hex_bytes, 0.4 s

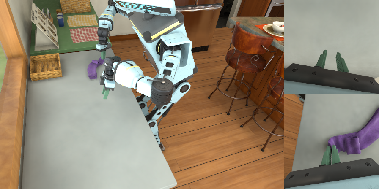R -260 912 1483, -5 100 -7, -58 -9 -81, 5. L -167 801 910, -24 97 -8, 30 0 -95, 30. Base. Camera 1741, 4 65 76, 100 -5 0

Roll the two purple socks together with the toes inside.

7E488B7679567FF803F00800800800800800800BA3800800800
